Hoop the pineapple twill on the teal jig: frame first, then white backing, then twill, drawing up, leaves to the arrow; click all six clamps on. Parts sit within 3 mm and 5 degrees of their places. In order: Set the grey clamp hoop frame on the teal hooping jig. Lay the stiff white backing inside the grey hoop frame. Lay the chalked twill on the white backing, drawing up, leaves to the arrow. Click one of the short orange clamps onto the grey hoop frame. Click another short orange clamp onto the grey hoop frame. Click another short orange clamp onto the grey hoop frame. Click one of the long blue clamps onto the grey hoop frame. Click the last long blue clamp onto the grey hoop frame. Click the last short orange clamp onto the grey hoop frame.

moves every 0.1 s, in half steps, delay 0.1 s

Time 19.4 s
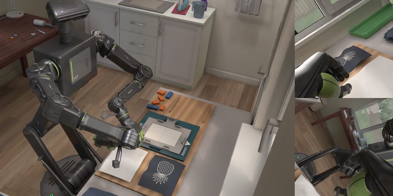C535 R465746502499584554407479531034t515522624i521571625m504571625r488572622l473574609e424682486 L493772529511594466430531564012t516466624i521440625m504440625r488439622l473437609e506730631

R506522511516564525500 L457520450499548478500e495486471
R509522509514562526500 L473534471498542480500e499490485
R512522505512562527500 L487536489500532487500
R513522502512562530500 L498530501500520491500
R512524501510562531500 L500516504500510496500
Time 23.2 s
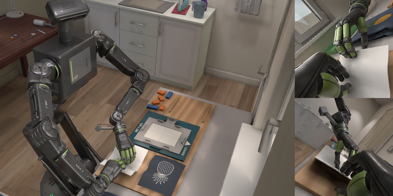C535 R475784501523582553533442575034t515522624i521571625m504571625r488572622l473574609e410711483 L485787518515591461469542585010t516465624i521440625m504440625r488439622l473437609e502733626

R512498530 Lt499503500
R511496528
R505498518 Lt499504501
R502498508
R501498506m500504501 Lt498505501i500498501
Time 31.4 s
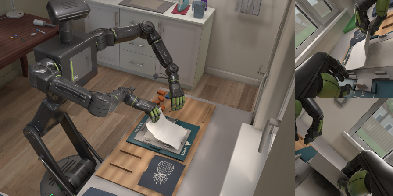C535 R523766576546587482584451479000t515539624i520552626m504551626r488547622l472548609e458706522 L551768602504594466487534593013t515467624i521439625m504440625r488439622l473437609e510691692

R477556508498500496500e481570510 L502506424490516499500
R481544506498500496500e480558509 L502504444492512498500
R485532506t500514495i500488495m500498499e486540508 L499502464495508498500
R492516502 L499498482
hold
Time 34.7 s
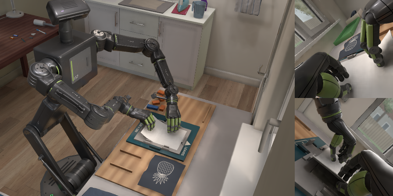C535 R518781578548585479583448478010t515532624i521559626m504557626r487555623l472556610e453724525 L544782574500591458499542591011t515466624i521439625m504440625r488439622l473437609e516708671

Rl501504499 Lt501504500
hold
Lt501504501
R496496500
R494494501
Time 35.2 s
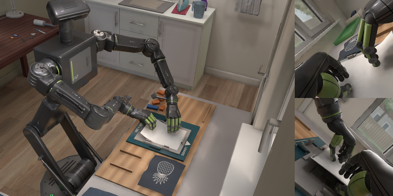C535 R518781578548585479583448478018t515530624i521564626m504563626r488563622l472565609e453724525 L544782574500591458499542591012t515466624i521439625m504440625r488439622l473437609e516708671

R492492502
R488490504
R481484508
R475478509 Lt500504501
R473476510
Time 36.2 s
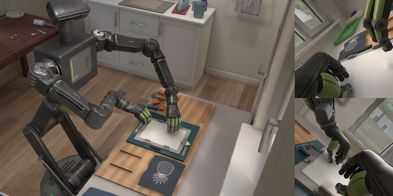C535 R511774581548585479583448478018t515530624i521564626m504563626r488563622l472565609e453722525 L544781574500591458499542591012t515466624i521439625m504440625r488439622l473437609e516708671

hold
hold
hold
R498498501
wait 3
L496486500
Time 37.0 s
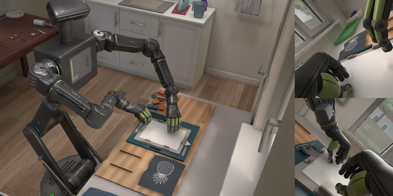C535 R512774582548585479583448478018t515530624i521564626m504563626r488563622l472565609e454722525 L544781574500591458499542591012t515466624i521439625m504440625r488439622l473437609e516708671

L496470500
L499462498t499500500
L498466501t499497499
L497478499
L497492499
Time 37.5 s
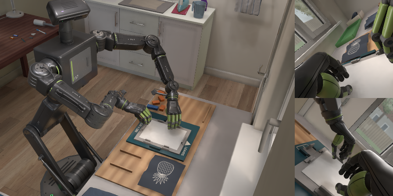C535 R512774582548585479583448478018t515530624i521564626m504563626r488563622l472565609e454722525 L544774574500591458499542591014t515469625i521439625m504440625r488439622l473437609e516703673

Lt500499500
Lt500499500
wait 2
B502502495
B506506481
B512511463
B517515450
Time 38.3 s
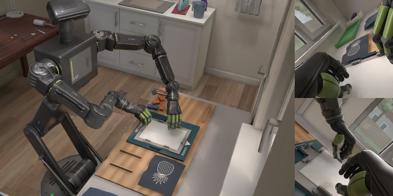C535 R512774579547585478582448476018t515530624i521564626m504563626r488563622l472565609e453722524 L544774571499591458502542591012t515467624i521439625m504440625r488439622l473437609e520703671

B519516446
B517515450
B513511462
B506506481
hold
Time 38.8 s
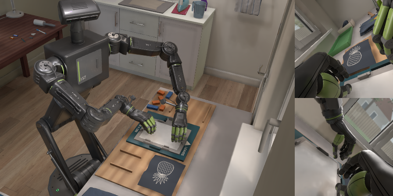C535 R518775562542586470577449462018t515530624i521564626m504563626r488563622l472565609e449722519 L547775548491591459518542589012t515467624i521439625m504440625r488439622l473437609e540702651

hold
hold
hold
hold
hold
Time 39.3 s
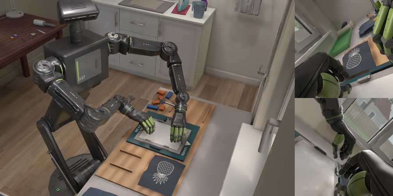C535 R516774562542585469576448461018t515530624i521564626m504563626r488563622l472565609e448722519 L546774548491591459519542589012t515467624i521439625m504440625r488439622l473437609e541702650

hold
hold
hold
R501492488500496500500t500502500i500497500m500497500r500497500l500498500 L494494497496492493500t500503500i500497500m500497500r500497500l500497500
R506488474501490502500t500503499i500497499m500498499l500497500 L492494493492480486500t500511500i500489500m500489500r500490500l500490500
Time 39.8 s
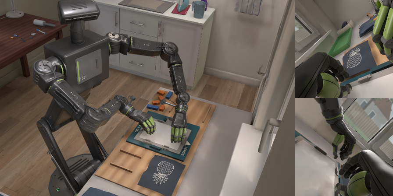C535 R517774562542585470576448461018t515530624i521564626m504563626r488563622l472565609e448722519 L546774548491591459519542589012t515467624i521439625m504440625r488439622l473437609e541702650

R513490452503484501500t500509498i499494499m500497499r500498500 L491492491495468478500r500490500
R518494431504480503500t500502500i500498500m500499500e462458439 L490490490501460472500l500493500
R521496416504476503500t500506499i500496499m500498500e452450433 L489488488513460473500
R525496407504472503500t500496501i500501500m500501500e448448437 L490488485523462479500
R525498403502472504500t500497501m499500500e448452446 L493490479535470488500
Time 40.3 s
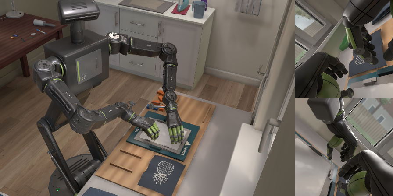C535 R522773548545587478583451473008t515536623i521558625m504560625r488561622l472562609e440713506 L546773545521590462500539592034t515477624i521429625m504429625r488428622l473427609e540705654

R527496406504472503500e451458456 L493496474544478497500
R523496417504476503500 L496496475543490504500e489404388
R518496429504478503500 L497496477538500511500e476404397
R517496439504480503500m501500500 L498494480533504514500e467418404
R514496447501484502500 L498490483524506514500e467440427
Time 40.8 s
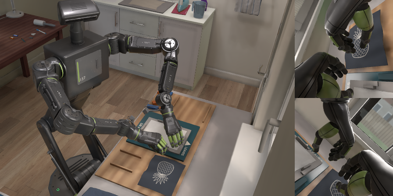C535 R529773524545589492589454492012t515533624i521560625m503560625r488561622l472562609e429703495 L544773540526597500487504599034t515478624i521428625m504429625r488428622l473427609e539683627

R513500457501486502500 L498494488516508517500e477470453
R512500459501488502500 L500496487514510517500e489502472
R512502459501488502500 L497498486514512517500e501534486
R511514462503484501500 L493502483513518525500e513576507
R511528467504480503500 L495504482513526532500e511602503
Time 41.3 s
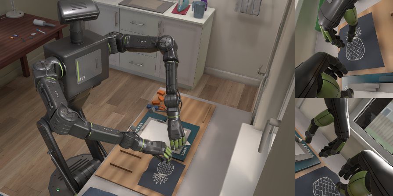C535 R533773511544590499590456504012t515533624i521560625m504560625r488561622l472562609e426703494 L544772536513598515496485599034t515478624i521428625m504429625r488428622l473427609e535678615

R505536475502482504500 L497506486503532535500e500598496
R501532490501488502500 L494508485487534534500
R497522499500494500500 L495510487473530530500
L494512489460526524500
R497498504 L495512491452520517500
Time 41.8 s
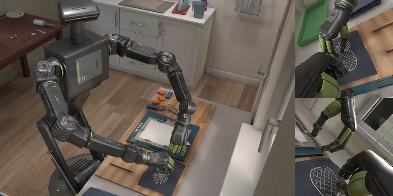C535 R535782505541591507589458515012t515533624i521560625m504560625r488561622l472562609e426715496 L543774530486599510528494596034t515478624i521428625m504429625r488428622l473427609e535702616

R497498504500500500500 L494514494449514514500
L496514497446508509500
L497514504446502504500
L497512506451500502500
R498496501 L497512506462498500500e471564522
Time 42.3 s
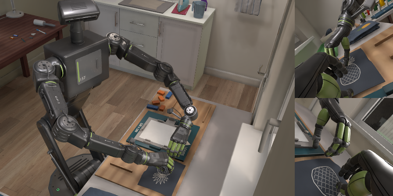C535 R535782506542591507589458515012t515533624i521560625m504560625r488561622l472562609e425715496 L542778527475590465536542583034t515478624i521428625m504429625r488428622l473427609e533722626

L497510504477496499500e475548509
L496510502
L497504499497500499500
hold
R498498501
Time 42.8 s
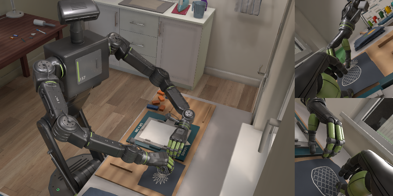C535 R535782506542591507589458515012t515533624i521560625m504560625r488561622l472562609e426715496 L542780527476582448535557574034t515478624i521428625m504429625r488428622l473427609e528733630

L496498502
hold
hold
L498496501
R499496503
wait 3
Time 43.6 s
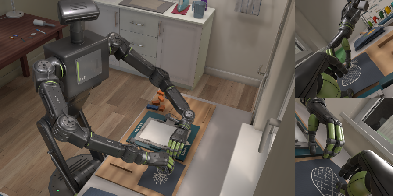C535 R535782506542591507589458515012t515533624i521560625m504560625r488561622l472562609e426715496 L542781527476582448535557574034t515478624i521428625m504429625r488428622l473427609e528733630

R496506502 L498502501
R496516505 L500508500
R496520505
R499516503 L497500499
R498514501
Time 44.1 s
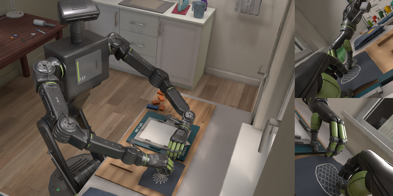C535 R534786506542591507589458515012t515533624i521560625m504560625r488561622l472562609e426718497 L542782527476582448535557574034t515478624i521428625m504429625r488428622l473427609e528733628

R498510501
R496506502
hold
Rt500499500 L499498503
hold
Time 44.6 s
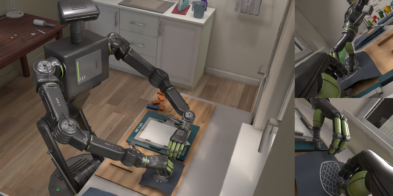C535 R534788506542591507589458515010t515534624i521560625m504560625r488561622l472562609e426720499 L542782527476582448535557574034t515478624i521428625m504429625r488428622l473427609e527733628

hold
hold
Rt500498501 L494506494
L491514487
L488510482
Rt499497501 L487504480
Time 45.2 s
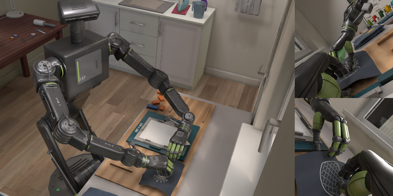C535 R534788506542591507589458515010t515534624i521560625m504560625r488561622l472562609e426720499 L542784525476582448535558574033t515477624i521428625m504429625r488428622l473427609e526734626

L491498487
L495496496
hold
hold
R498484501t499496500 L497492499t500495500i500504500m500505500r500505500l500505500
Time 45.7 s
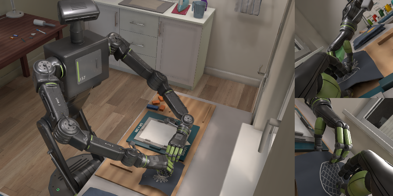C535 R534788507542591507589458515011t515534625i521560625m504560625r488561622l472562609e426720499 L540785522476582448535557574034t515477624i521428625m504429625r488428622l473427609e525734623

R496468497 L496488497
R490456482t500499500 L497486499t500495500i500504500m500505500r500506500l500505500
R484454470t501502500 L496488500t500496500i500504500m500505500r500506500l500505500
R483460473 L496490500t500496500i500504500m500505500r500506500l500505500
R487474480 L496492500t500496500i500504500m500505500r500506500l500505500
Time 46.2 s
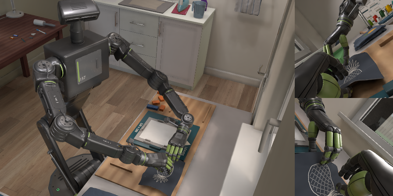C535 R532779502542591507589458515013t515532625i521560625m504560625r488561622l472562609e424713495 L540782522476582448535557574021t515471624i521434625m504436625r488436622l472434609e526734623

R492486489 L497494499t500496500i500504500m500505500r500506500l500505500
L498496501t500496500i500504500m500505500r500506500l500505500
Lt500496500i500504500m500505500r500506500l500505500
Lt500496500i500504500m500505500r500506500l500506500
Lt500496500i500505500m500505500l500506500
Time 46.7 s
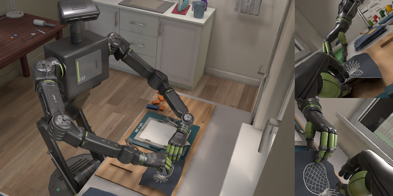C535 R531777500542591507589458515012t515533625i521560625m504560625r488561622l472562609e422711493 L540782521476582448535557574008t515465624i521440625m504444625r488446622l472442609e526733624

Lt500496500i500505500m500505500
Lt500495500i500505500
Lt499500500i500505500m500501500
Lt500496498i500502499m500502498r500503500l500503500
Lt501489496i500504498m500504498
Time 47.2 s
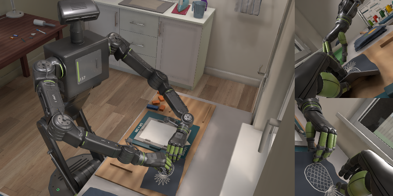C535 R531777500542591507589458515012t515533625i521560625m504560625r488561622l472562609e422711493 L540782521476582448535557574000t515462625i521447626m504448626r488449622l472447609e526733624

L496496502t502482494i500506497m500505498e486514491
Lt501483494i500507497e481522490
L496498502i499509496m500505497r501504498l500501500e480522488
Li499510496m500506497e481520485
Le481518485
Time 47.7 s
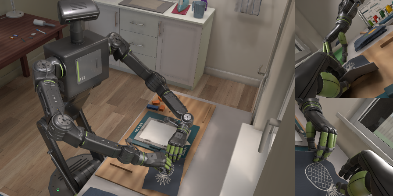C535 R531777500542591507589458515012t515533625i521560625m504560625r488561622l472562609e422711493 L540782521476582448535558574000t516459624i521446625m504449625r488452622l472450609e523737623

Lr500501499e481516485
Le480514484
R495496503500498500500 L496492502e483512484
R484490509499496503500 L496478502e495504496
R468484517497492504500 L497460499e507496505
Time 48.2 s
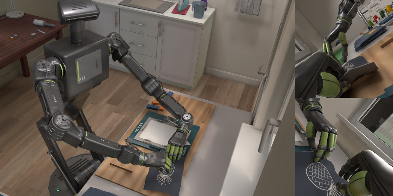C535 R530777500541591508589458516012t515533625i521560625m504560625r488561622l472562609e422710493 L540781521476582448535558574000t516459624i521446625m503449625r488452621l472451609e517742621

R449474528497488506500 L497434499
R434468538499484510500 L495414496
R424464544497480511500 L494402494500498500500
R420466545497480511500 L493396492500496500500
R425466543498482513500 L493394492500492500500
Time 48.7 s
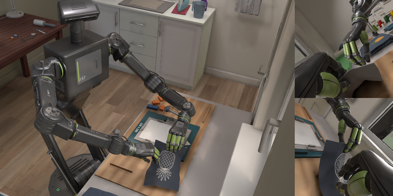C535 R514769509533594510589465530012t515533625i521560625m504560625r488561622l472562609e413697488 L539760520476582448534557574000t516459624i521446625m503449625r488452621l472451609e521740625

R436470537497484511500 L493396492500484500500
R453478527498488508500 L494394494498476501500e527472520
R470486516500492504500 L495402498500472500500
L499418507501468502500
R497498504501498502500 L503438519502464504500
